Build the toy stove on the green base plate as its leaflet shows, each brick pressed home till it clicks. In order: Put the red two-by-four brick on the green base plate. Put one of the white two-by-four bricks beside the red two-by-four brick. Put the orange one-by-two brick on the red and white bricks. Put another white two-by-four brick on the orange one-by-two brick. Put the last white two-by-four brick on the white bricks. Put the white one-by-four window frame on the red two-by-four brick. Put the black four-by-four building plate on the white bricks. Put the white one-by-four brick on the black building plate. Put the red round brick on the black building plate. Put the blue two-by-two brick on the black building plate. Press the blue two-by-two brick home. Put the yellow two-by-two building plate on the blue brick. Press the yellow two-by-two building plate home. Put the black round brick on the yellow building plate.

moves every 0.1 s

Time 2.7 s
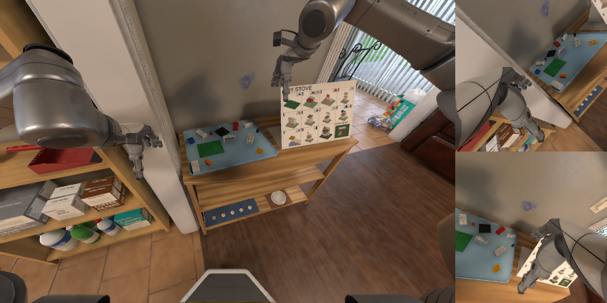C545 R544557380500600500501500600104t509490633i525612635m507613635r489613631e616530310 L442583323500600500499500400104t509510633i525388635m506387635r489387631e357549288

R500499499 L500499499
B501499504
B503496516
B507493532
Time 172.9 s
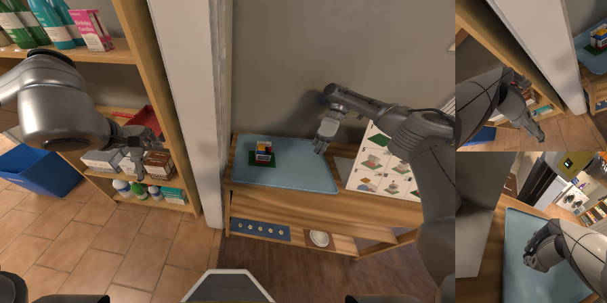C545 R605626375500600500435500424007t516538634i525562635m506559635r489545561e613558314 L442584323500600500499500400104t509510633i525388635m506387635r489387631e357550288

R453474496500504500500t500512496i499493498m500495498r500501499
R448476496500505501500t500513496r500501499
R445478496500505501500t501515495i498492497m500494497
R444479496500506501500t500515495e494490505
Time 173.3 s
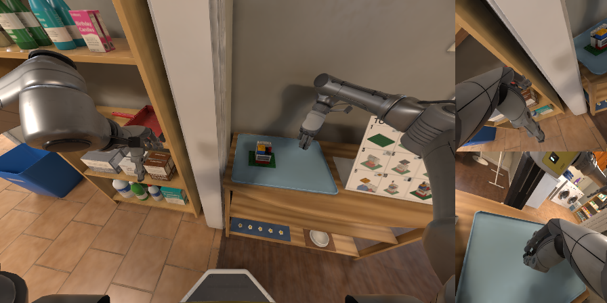C545 R584617374501600500431501428006t517538634i526562635m506559635r489546560e616552312 L442584323500600500499500400104t509510633i525388635m506387635r489387631e357550288

R443480496500506501500t500514495e492491507
R443481496500506501500t500514495e489493508
R442482496500505502500t500514495i499491497e486494510
R442484496500505502500t500514495e483495513
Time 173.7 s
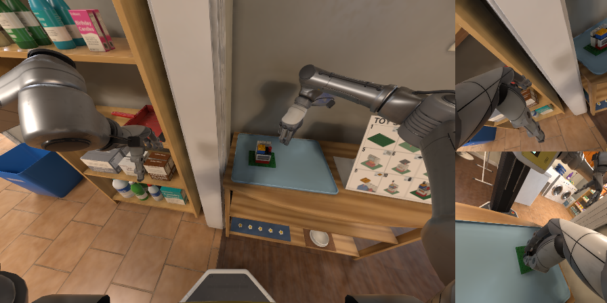C545 R561609373501600500425501434006t517538634i526562635m506559635r489546560e613547315 L442584323500600500499500400104t509510633i525388635m506387635r489387631e357550288

R443486496500505501500t500514496e481496513
R446489496500505501500t500514496e480496513
R452493497500505501500t500514496
R461499497t500515495m500494498
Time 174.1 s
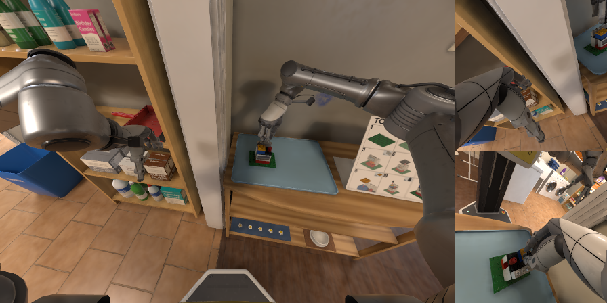C545 R540606372501600500421500439006t517538634i526561635m506559635r489546560e606545319 L442584323500600500499500400104t509510633i525388635m506387635r489387631e357550288

R473505498500502501500t500515495
R487508499t500514495
R496507499t499510497i498494498m500496498
Rt499510497
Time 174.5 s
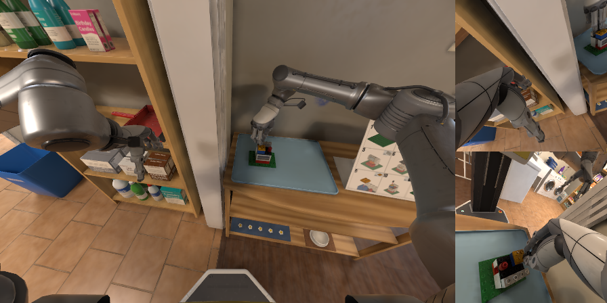C545 R534609372500600499420500440006t517538634i526562635m507560635r489546560e603547321 L442584323500600500499500400104t509510633i525388635m506387635r489387631e357550288

Rt499510497
Rt499510497
Rt499510497
Rt499510497
Rt499510497
R502500499t499510497
Rt499510497
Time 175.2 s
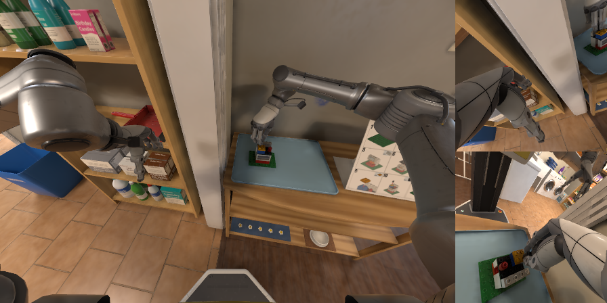C545 R535609372500600500420500440007t516538634i526562635m507560635r489546560e603547321 L442584323500600500499500400104t509510633i525388635m506387635r489387631e357550288

Rt499510497
Rt499510497
Rt499510497
Rt499510497
R501500499t499510497
R501501500t499510497
R501501500500500501500t499510497
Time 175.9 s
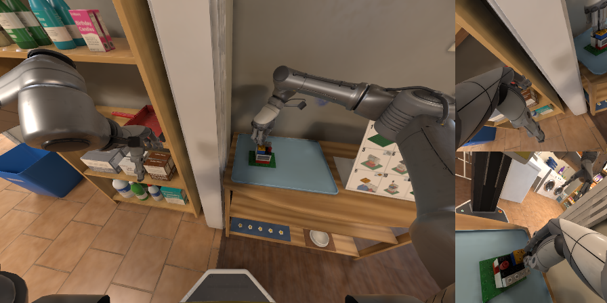C545 R535609372500600500420500440007t516538634i526562635m507560635r489546560e603548321 L442584323500600500499500400104t509510633i525388635m506387635r489387631e357550288

R500501500t499510497
R500501499t499510497
R501502499t499510497
Rt499510497
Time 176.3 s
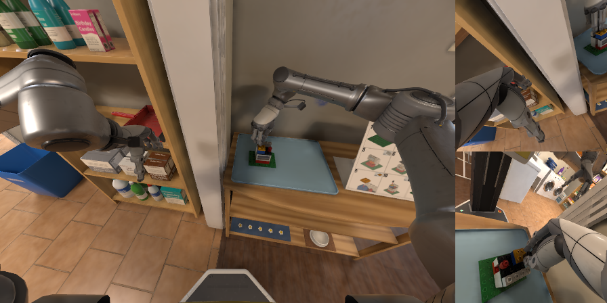C545 R535610373499600500420499440007t516538634i526562635m507560635r489546560e603548321 L442584323500600500499500400104t509510633i525388635m506387635r489387631e357550288

R501500500t499510497m500497499
R500500500t499510497
R499500500t499510497
R499500499t499511496i498493497m500496498
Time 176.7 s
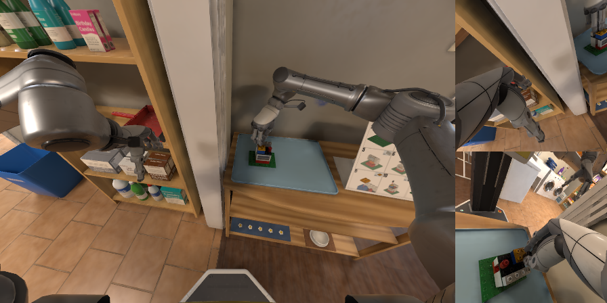C545 R535610373499600500420499440007t516538634i526562635m507560636r489546560e603549322 L442584323500600500499500400104t509510633i525388635m506387635r489387631e357550288

R499500498t499512496i498492497m500495498
R500500497t499514496i498491497
R501500496t499510497i499493498m500497499
R502500497t499511497
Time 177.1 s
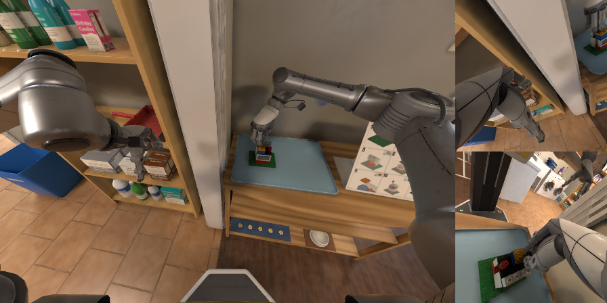C545 R535610372499600500420499440007t516538634i526562635m507560635r489546560e603548321 L442584323500600500499500400104t509510633i525388635m506387635r489387631e357550288

R503500498t499512496m500496498
R503500500t499512496
R502500501t499512496i498492497
Rt498511496
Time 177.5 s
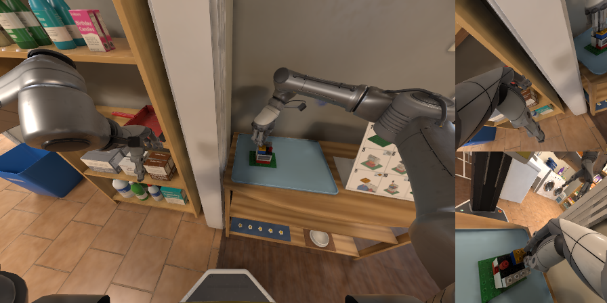C545 R535610373499600500420499440006t516538634i526562635m507560635r489546560e603549321 L442584323500600500499500400104t509510633i525388635m506387635r489387631e357550288

R500499501t498511496
R499500500t498510497i498493498m500497499
R499500498t498510497
R500501497t498510497
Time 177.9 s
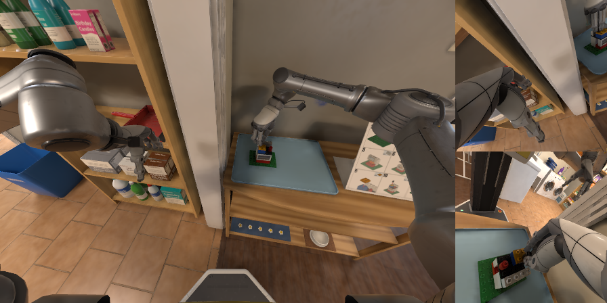C545 R535610373499600500420499440007t516538634i526562635m507560635r489546560e603549321 L442584323500600500499500400104t509510633i525388635m506387635r489387631e357550288

R500502498t499512496i499493497m500496498
R500503499t498511497
R500504499t499513496i498492497
R501505499t499514495i498492497m500495498e497501503
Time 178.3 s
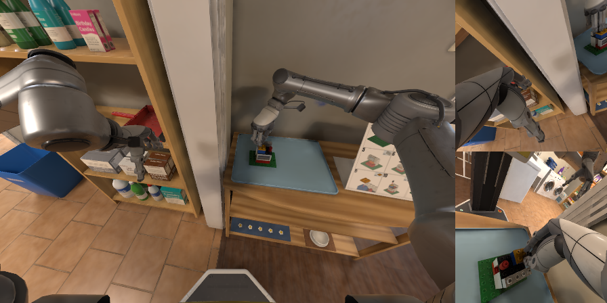C545 R535611373499600500420499440007t516537634i526561635m507559635r489546560e603549321 L442584323500600500499500400104t509510633i525388635m506387635r489387631e357550288

R501505498t499515495
Rt499515495
Rt499516495
R501502499t499516495
R500501499t499516495
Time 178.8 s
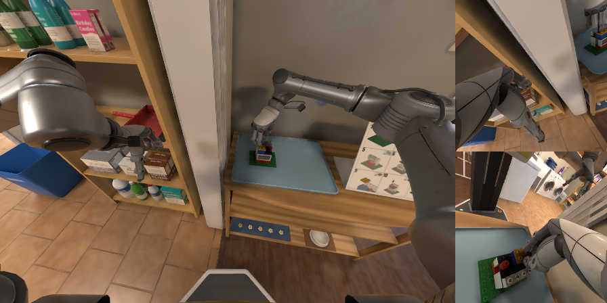C545 R535611373499600500420499440006t516537634i526561635m507559635r489546560e603548322 L442584323500600500499500400104t509510633i525388635m506387635r489387631e357550288

Rt499516495
R500501498t499516495
Rt499516495
Rt499516495
Rt499512497i499494498m499497499
R501500499t500504499i499498499m500499499
R501499499t500499500i500501500m500501500
R500499499
Rt500499500i500501500m500501500
Rt500499500m500501500
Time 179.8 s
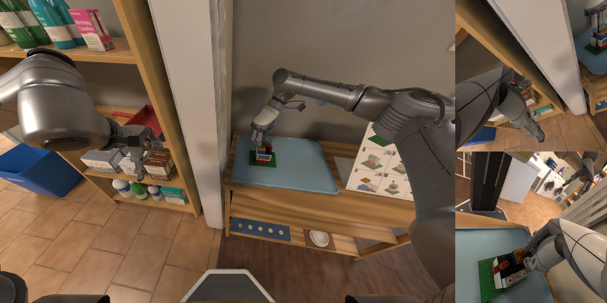C545 R535611373499600500420499440010t516535634i526563635m507560635r489546560e603548321 L442584323500600500499500400104t509510633i525388635m506387635r489387631e357550288

Rt500497500i500503500m500504500
Rt499495500i500506500m500508500r500499503
Rt499496500i500505500m500509500r500499506
Rt500499500m500505500r500499507
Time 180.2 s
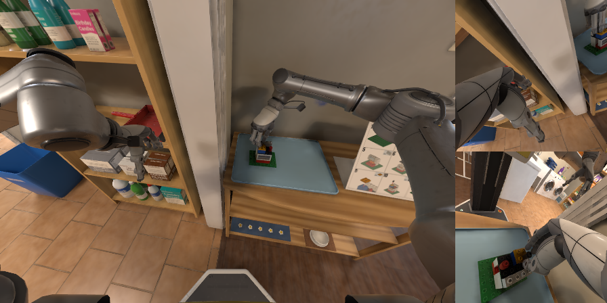C545 R535611373499600500420499440022t515531634i526568635m507569635r489545564e603548321 L442584323500600500499500400104t509510633i525388635m506387635r489387631e357550288

R501497498i500502500m500502500r500499506
R501491498500501500500t500497500i500505500m500504500r500499505
R501483496500503500500t499493500i500508500m500507500r500499504
R500477493500509500500t498490499i500510500m500510500r500499502
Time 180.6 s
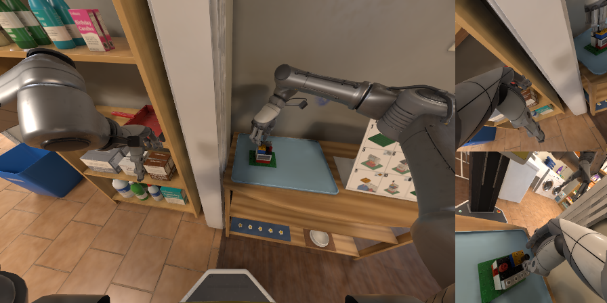C545 R535606372499600500418499442031t515527634i526574635m507574635r489544571e604547321 L442584323500600500499500400104t509510633i525388635m506387635r489387631e357550288

R500475490500516500500t498490499i500511500m500511500
R501476487500524500500t498489500i500511500m500511500e525481483
R502478486500529500500t498489500i500511500m500511500e528476478
R501480485500531500500t498489500i500510500m500510500
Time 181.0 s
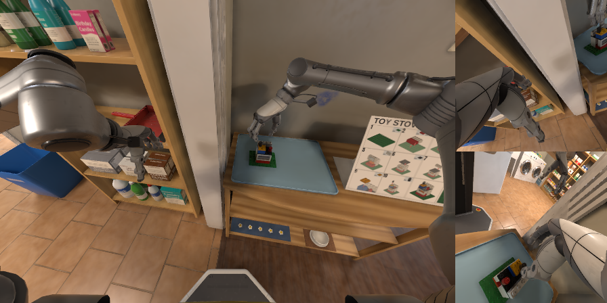C545 R535597367500600500404500474059t512513634i526588635m507588635r489544571e614538314 L442584323500600500499500400104t509510633i525388635m506387635r489387631e357550288

R500482485500532501500t499493500m500507500
R500483485500532501500
R501486485500532500500
R501487485500532500500
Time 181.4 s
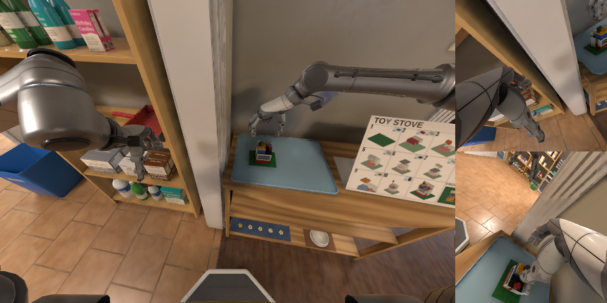C545 R535591362501600500402501519069t512508634i526593635m507593635r489544571e624529303 L442584323500600500499500400104t509510633i525388635m506387635r489387631e357550288

R501488485501531500500
R500488485501531500500e510481481
R500489485500531501500
R500490485500531501500
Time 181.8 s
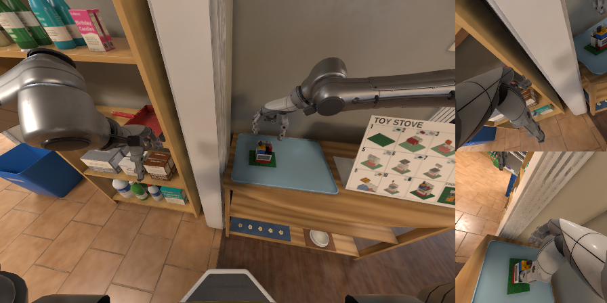C545 R535586356500600500420500559069t512508634i526593635m507593635r489544571e628521295 L442584323500600500499500400104t509510633i525388635m506387635r489387631e357550288

R500492486500530501500
R500494487500526500500
R500495489500521500500
R500497491500515500500
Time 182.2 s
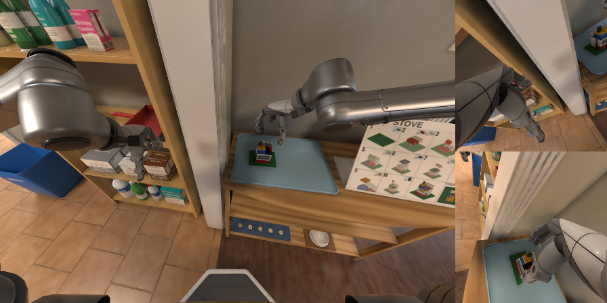C545 R535584351500600500444500583069t512508634i526593635m507594635r489544571e630521293 L442584323500600500499500400104t509510633i525388635m506387635r489387631e357550288

R500499493500510500500
hold
R500500498
hold
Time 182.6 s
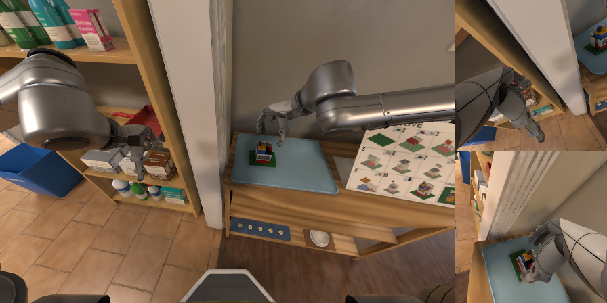C545 R535584350500600500450500586069t512508634i526593635m507594635r489544571e630522293 L442584323500600500499500400104t509510633i525388635m506387635r489387631e357550288

hold
hold
hold
hold
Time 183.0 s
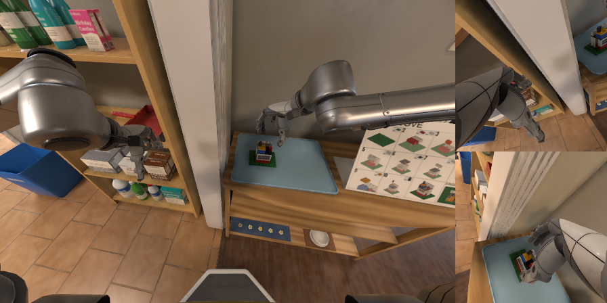C545 R535584350500600500450500586069t512508634i526593635m507594635r489544571e630522293 L442584323500600500499500400104t509510633i525388635m506387635r489387631e357550288

hold
hold
hold
hold
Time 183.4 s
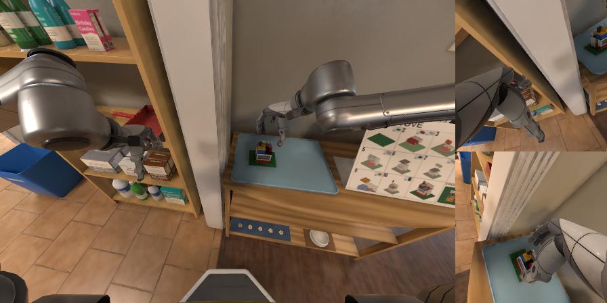C545 R535584350500600500450500586069t512508634i526593635m507593635r489544571e630522293 L442584323500600500499500400104t509510633i525388635m506387635r489387631e357550288

done
